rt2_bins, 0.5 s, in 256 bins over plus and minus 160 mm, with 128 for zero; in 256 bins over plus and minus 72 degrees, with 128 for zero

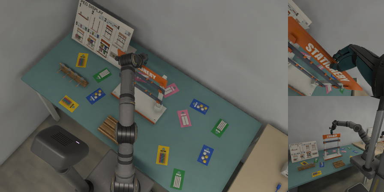R 561 280 1173, 3 -4 -100, 100 -2 3, 7, tips 12 29 105, 20 48 106, 5 49 105. Base. Camera -93 -154 2453, 37 23 -90, 59 -81 4

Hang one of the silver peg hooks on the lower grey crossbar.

0 128 129 163 128 128 128 204 128 125 128 128 132 127 128 131 128 128 128 128
